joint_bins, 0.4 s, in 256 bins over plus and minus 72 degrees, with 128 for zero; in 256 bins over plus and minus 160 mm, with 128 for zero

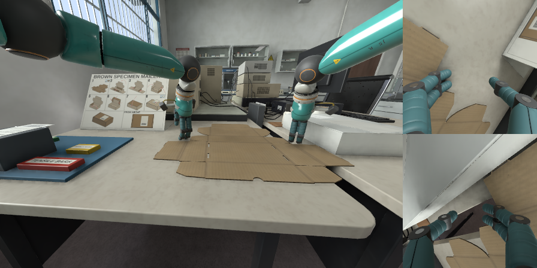R joints 119 56 -111 74 -100 55 81, 707 -289 28, 39 -23 -89, -78 43 -46, 45, tips 0 -32 146, 12 31 147, -12 31 147. L joints 105 42 -76 71 -121 82 90, 694 159 34, 37 25 -89, 74 50 45, 68, tips 0 44 146, 12 -41 146, -12 -41 146. Torso joints 370. Base. Head 7 18. Camera 185 11 186, 94 11 -31, 12 -99 0

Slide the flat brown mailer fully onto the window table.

129 129 128 131 127 129 130 92 128 128 128 128 128 128 128 128 128 128 129 128 131 128 129 130 145 128 128 128 128 126 128 128 127 128 128 128 128 128 128 128
